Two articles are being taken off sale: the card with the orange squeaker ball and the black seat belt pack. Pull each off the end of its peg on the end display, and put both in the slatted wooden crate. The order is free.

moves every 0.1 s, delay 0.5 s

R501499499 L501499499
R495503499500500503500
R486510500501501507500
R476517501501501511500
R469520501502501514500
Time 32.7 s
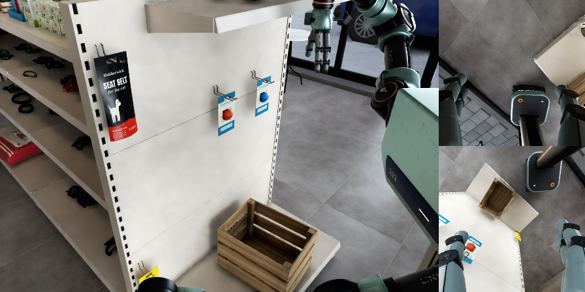C532 R572578496500600500502500400126t500425646i512574647m488574647e637558520 L474686329500600500498500600126t500575645i512426647m488426647e553637331

R462521499502501516500
R456520496503502517500
R454517492503503517500
R460513491503503515500e487510501
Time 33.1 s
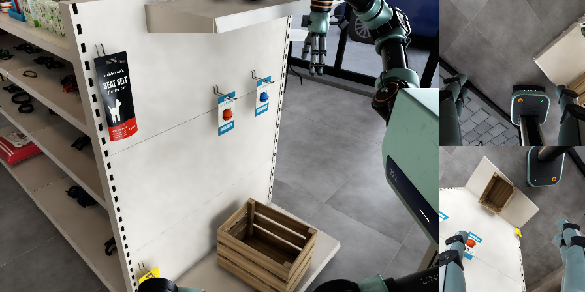C532 R567581497494600501501501400126t500425646i512574647m488574647e635561523 L474686329500600500498500600126t500575645i512426647m488426647e553637331

R465511492503502514500e478522501
R463511493502502514500e460543499
R456513492501503516500e445556492
R451513491501504516500e441560482
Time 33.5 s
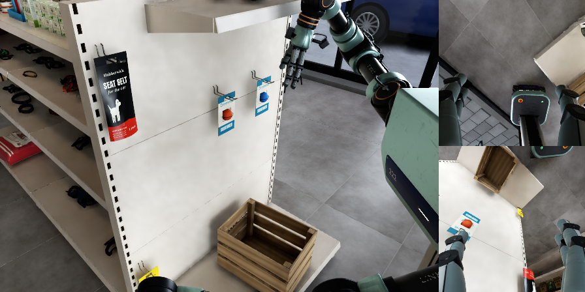C532 R549590496471596503499503400126t500425646i512574647m488574647e618581530 L474686329500600500498500600126t500575645i512426647m488426647e553637331

R449511490502504517500e443560473
R451508490502505516500
R452508490501506516500
R452507490500506516500
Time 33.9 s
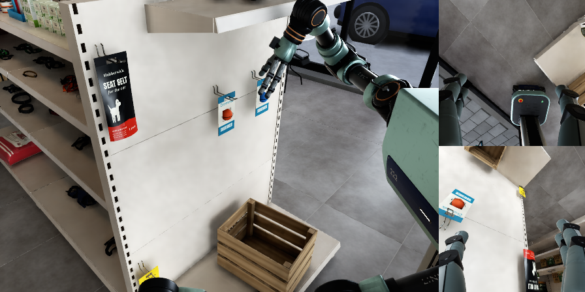C532 R532595493452587507494505400126t500425646i512574647m488574647e607592530 L474686329500600500498500600126t500575645i512426647m488426647e553637330

R453507491501506515500
R453506490501507515500
R453506488501507515500
R454505486502508514500
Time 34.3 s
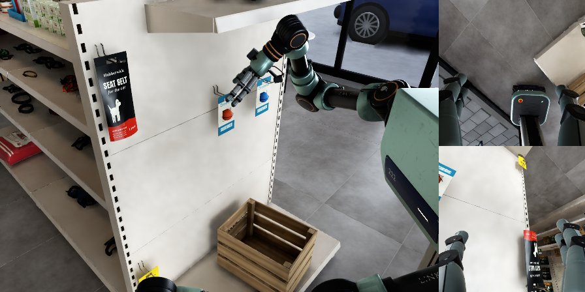C532 R509600489434574511487503401126t500425646i512574647m488574647e583617520 L474686329500600500498500600126t500575645i512426647m488426647e553637331

R455504484503509513500
R454503480504511513500
R453503477505512514500
R455502474506512513500
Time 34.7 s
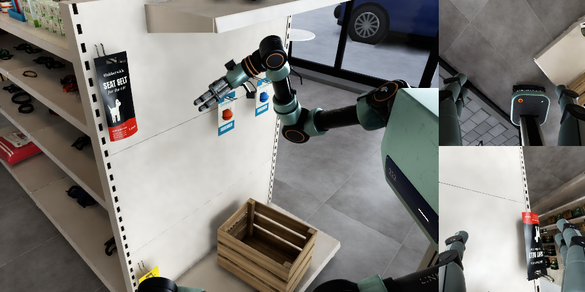C532 R488602484420558518477498403126t500425646i512574647m488574647e568636498 L474686329500600500498500600126t500575645i512426647m488426647e553637331

R457501473508512513500
R460501475509512513500
R463501477510512512500
R469501482510511511500
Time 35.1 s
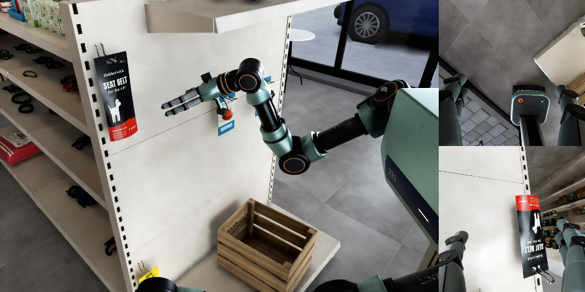C532 R468604477415542531464495407126t500425646i512574647m488574647e560646468 L474686329500600500498500600126t500575645i512426647m488426647e553637331

R476501489510508511500
R483502497509506509500
R489501502507505507500
R495501503505503504500
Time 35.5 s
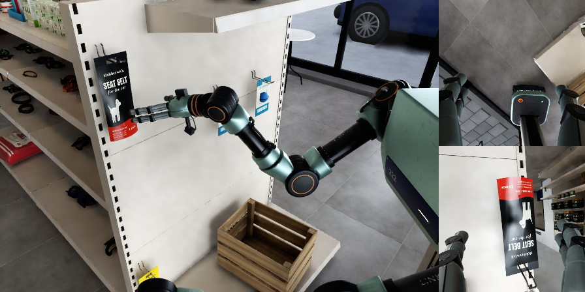C532 R450604466416523549449497414126t500425646i512574647m488574647e558646441 L474686329500600500498500600126t500575645i512426647m488426647e553637331

R499500502
R501499501
hold
hold
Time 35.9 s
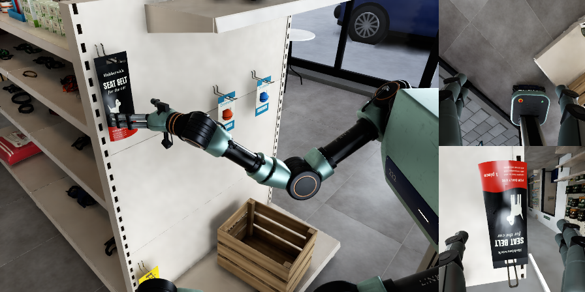C532 R440604462421504561439499421126t500425646i512574647m488574647e556641433 L474686329500600500498500600126t500575645i512426647m488426647e553637331

hold
hold
R503498501
hold
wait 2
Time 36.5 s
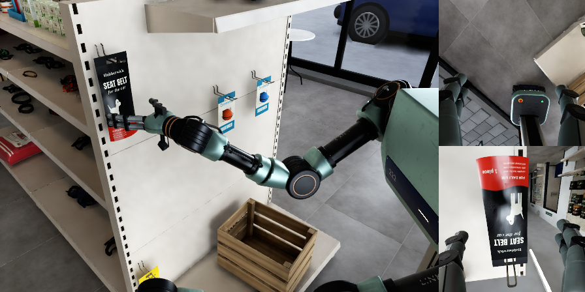C532 R439604463422500562438501422126t500425646i512574647m488574647e555641433 L474686329500600500498500600126t500575645i512426647m488426647e553637331

R492498511t500503500i500498500m500498500
R483497521500500501500t500504501i500497501m500497501
R476496528t500503500i500497500m500497500
R475497528t500504500i500496500m500496500
R478497525
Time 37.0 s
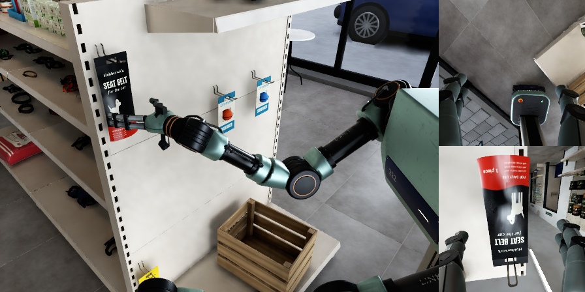C532 R439604463422500562438500422126t500425646i512574647m488574647e556641433 L474686329500600500498500600126t500575645i512426647m488426647e553637331

R483498520t500503499i500496499m500496499
R489498513t500503499i500496499m500496499
R495498507t500503500i500496500m500496500
R499498503t500503500i500495500m500495500
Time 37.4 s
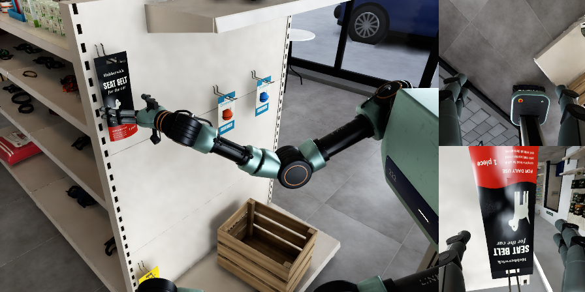C532 R431603471422499562438500422125t500429646i512571647m488571647e551636439 L474686329500600500498500600126t500575645i512426647m488426647e553637331

R501499501t500503500i500495500m500495500
Rt500503500i500495500m500495500
Rt500503500i500495500m500495500
Rt500503500i500495500m500495500
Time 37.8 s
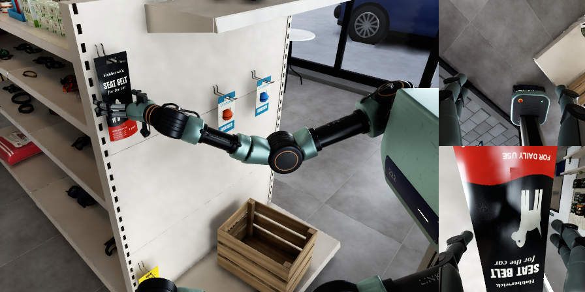C532 R424603479422500562438500422115t500433645i512565647m488565647e546628446 L474686329500600500498500600126t500575645i512426647m488426647e553638331

Rt500503500i500495500m500495500
Rt500504500i500495500m500495500
Rt500504500i500495500m500495500
Rt500504500i500495500m500495500
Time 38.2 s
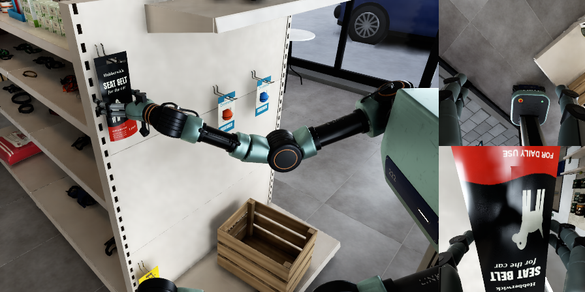C532 R423603479422500562438500422106t500437646i512560647m488560647e545627446 L474686329500600500498500600126t500575645i512426647m488426647e553638331

Rt500504500i500495500m500495500
Rt500504500i500495500m500495500
Rt500501500i500498500m500498500
R502498500t500505501i500496501m500495501
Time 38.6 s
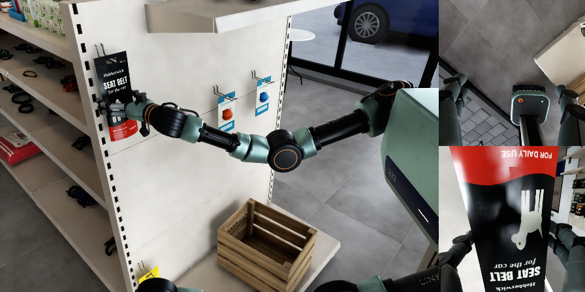C532 R423603479422500562438500422096t500441646i512554647m488554646e545627446 L474686329500600500498500600126t500575645i512426647m488426647e553638331

R502498499t500510501i500492501m500492501
Rt500513501i500491501m500491501
Rt500513500i500489500m500489500
hold
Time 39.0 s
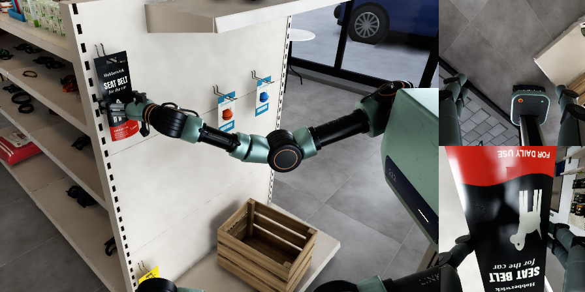C532 R423603479422500562438500422090t500444645i512550646m488551646e545627446 L474686329500600500498500600126t500575645i512426647m488426647e553638331

hold
R504497498m500489500
R507495496
R512495491
R515496487
R517497485
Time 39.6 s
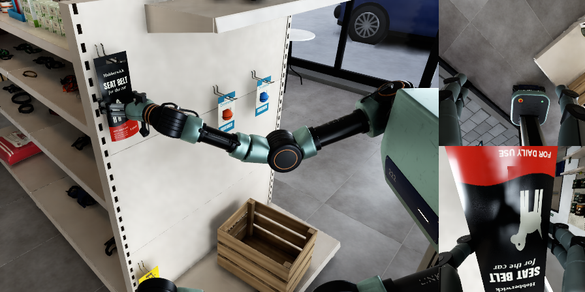C532 R423603479422500562438500422086t500446645i512549647m488550647e545627446 L474686329500600500498500600126t500575645i512426647m488426647e553638331

R517496485
R516494486
R517491485
R519492483
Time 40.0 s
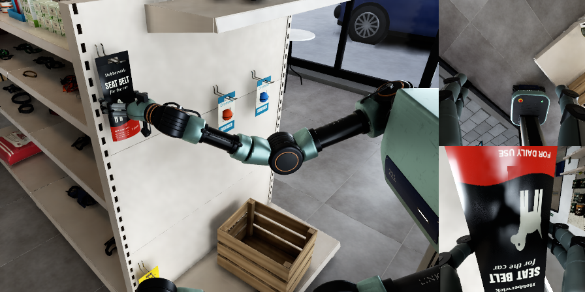C532 R425602477422500562438500422086t500446645i512549647m488550646e546629445 L474686329500600500498500600126t500575645i512426647m488426647e553638331

R523494480499500500500
R527501480497500497500
R529512484495499493500
R526529498493499490500
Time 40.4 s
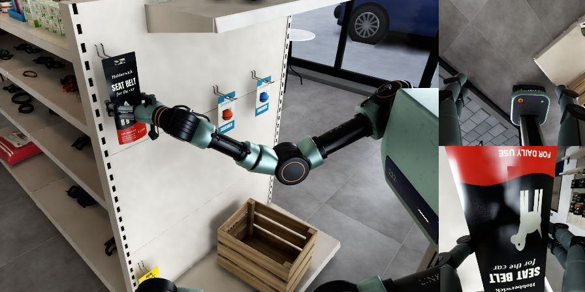C532 R432601471422500562438500422086t500446645i512549647m488550646e550635440 L474686329500600500498500600126t500575645i512426647m488426647e553638331

R520541514492499488500
R517547524492500488500
R518547527491500489500
R520543527491501490500
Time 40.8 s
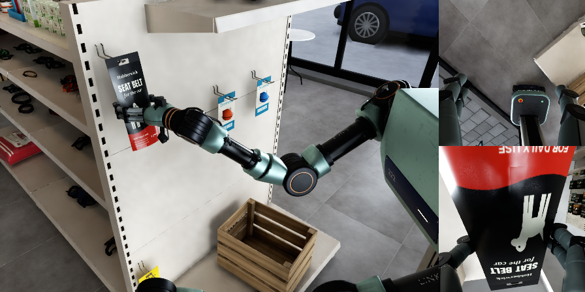C532 R440600463421502562438500421084t500447645i512547646m488549646e555640433 L474686329500600500498500600126t500575645i512426647m488426647e553637331

R522543527492501490500
R523542526492502491500
R524542526492502491500
R525541526493502491500
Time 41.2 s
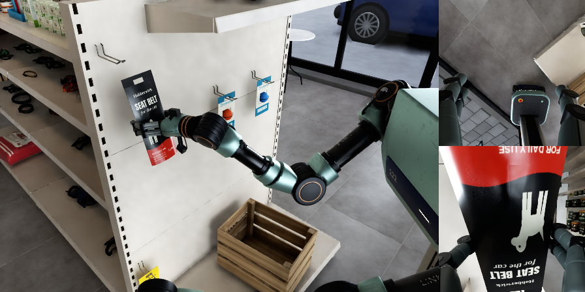C532 R450616467422522559439501420084t500447645i512547646m488549646e561648435 L474686329500600500498500600126t500575645i512426647m488426647e553637331

R525541525493502491500
R527541525492502491500
R528540525492502491500
R528539524493502491500
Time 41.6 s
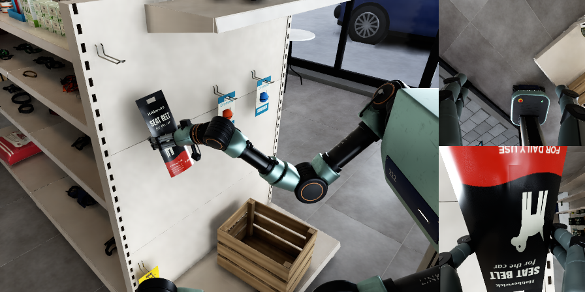C532 R458636478427539557439500421084t500447645i512547646m488549646e568656446 L474686329500600500498500600126t500575645i512426647m488426647e553637331

R529540524493502491500
R529539524493502490500
R530539524493502490500
R531538523493503491500
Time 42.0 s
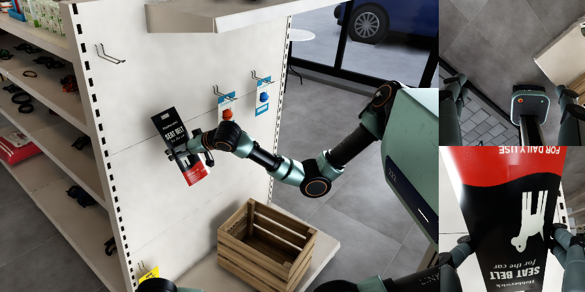C532 R468655489435554553437500423084t500447645i512547646m488549646e576662460 L474686329500600500498500600126t500575645i512426647m488426647e553637331

R533539523492503491500
R533536522492502491500
R534536523492502490500
R534535522493503490500
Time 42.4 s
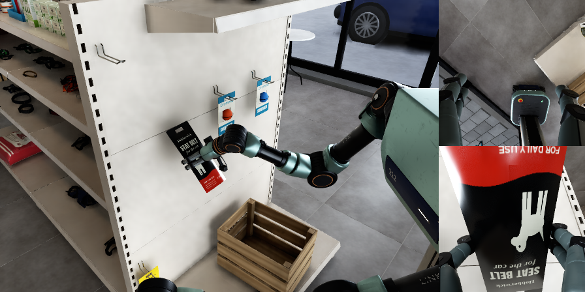C532 R480672499445567549435501424084t500447645i512547646m488549646e586663474 L474686329500600500498500600126t500575645i512426647m488426647e553637331

R535536522493503490500
R537535521492503491500
R537533521492503491500
R538534521492503491500
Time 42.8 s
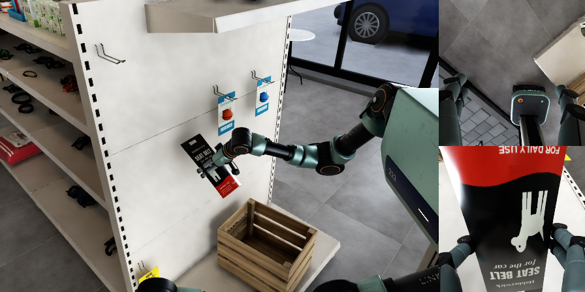C532 R494690510456579543432502427084t500447645i512547646m488549646e597661488 L474686329500600500498500600126t500575645i512426647m488426647e553637331

R538533520492503492500
R539532520492503492500
R540532520492503492500
R541532519491504492500
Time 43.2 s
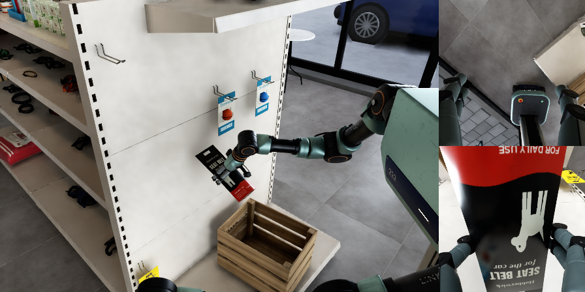C532 R508706519470588536430504429084t500447645i512547646m488549646e606657499 L474686329500600500498500600126t500575645i512426647m488426647e553637331

R541531517491504493500
R542533517491505494500
R540532515491505495500
R536532513492505496500
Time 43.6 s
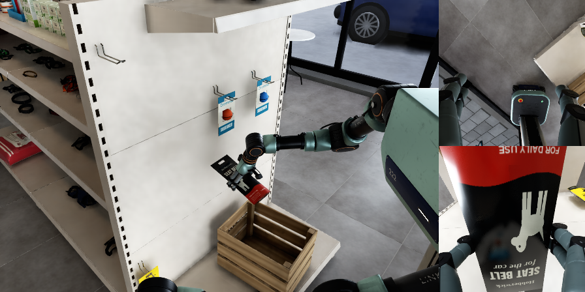C532 R524721528483595526427506432084t500447645i512547646m488549646e613651506 L474686329500600500498500600126t500575645i512426647m488426647e553637331

R531531510492505497500
R521527505493504498500
R513522502495503500500
R507512500497502500500
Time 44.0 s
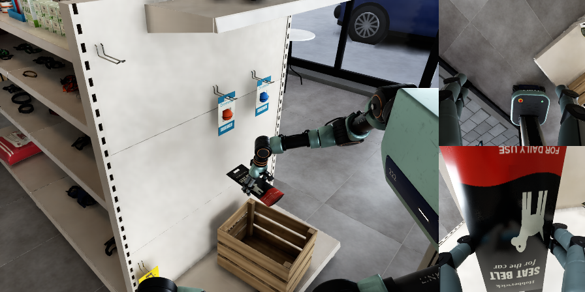C532 R542735536494599514423505436084t500447645i512547646m488549646e617648510 L474686329500600500498500600126t500575645i512426647m488426647e553637331

hold
R501498499
hold
hold
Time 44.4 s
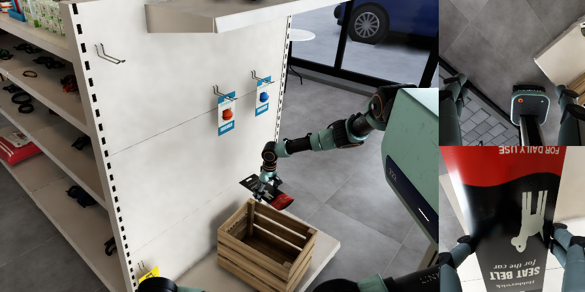C532 R555749541500600502419501441084t500447645i512547646m488549646e616650508 L474686329500600500498500600126t500575645i512426647m488426647e553637331

hold
R500498499
R499498498
hold
hold
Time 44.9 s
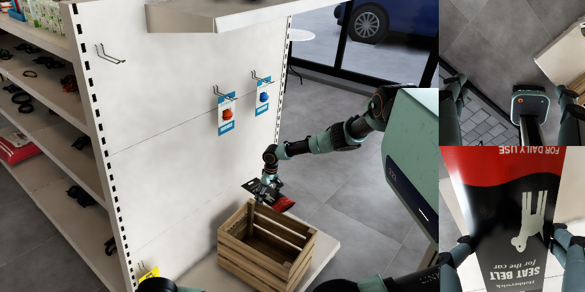C532 R556753541500600500418500442084t500447645i512547646m488549646e614652506 L474686329500600500498500600126t500575645i512426647m488426647e553637331

hold
R501499500 L502500499
R501502500e499505500 L501504499e499504500
R500508499e499511500 L501509499e499509500
R501514499e499516500 L501515499e499515500
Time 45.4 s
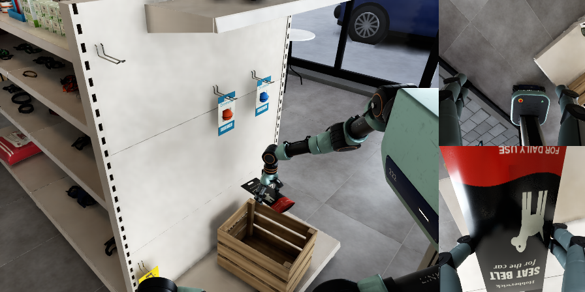C532 R556753541500600500418500442084t500447645i512547646m488549646e614652506 L474686329500600500498500600126t500575645i512426647m488426647e553637331

R500518499e498520499 L501518499e499518500
R501522499e497523498 L501523499e500521500
R501526499e494525496 L501527499e500522500
R501523500e496523497 L501524499e500521500
R501520499e498522499 L502521499e499520500
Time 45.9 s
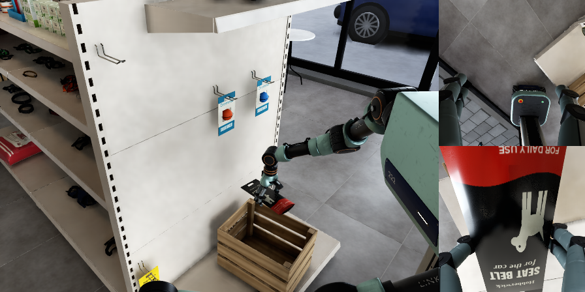C532 R556756541500600500418500442084t500447645i512547646m488549646e614654506 L474689329500600500498500600126t500575645i512426647m488426647e553639331

R501519500e499521500 L502520499e499520500
R501519499e499521499 L502520499e499520500
R500518499e499521500 L501519499e499519500
R501519499e499521500 L501520499e499520500
